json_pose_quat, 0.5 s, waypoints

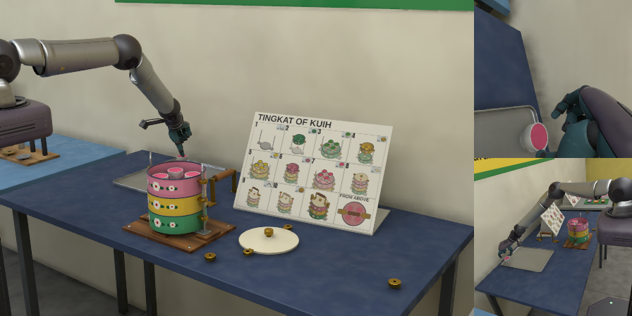R 790 89 60, 29 -9 -95, 68 72 14, 32, tips 15 14 124, 15 79 125, 6 44 74, -10 40 66, -21 39 59. Base. Camera -689 -1319 659, 75 59 -30, 61 -79 -1
{"arm": {"position": [0.790, 0.089, 0.060], "rotation": [0.154, 0.374, 0.915, 0.012], "gripper": 0.032, "thumb": [0.015, 0.014, 0.124], "index": [0.015, 0.079, 0.125], "middle": [0.006, 0.044, 0.074], "ring": [-0.010, 0.040, 0.066], "little": [-0.021, 0.039, 0.059]}, "base": [0.000, 0.000, 0.000]}

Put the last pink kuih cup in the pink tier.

{"arm": {"position": [0.791, 0.087, 0.031], "rotation": [0.154, 0.370, 0.916, 0.012], "gripper": 0.033, "thumb": [0.015, 0.015, 0.124], "middle": [0.006, 0.044, 0.075], "little": [-0.021, 0.039, 0.060]}}
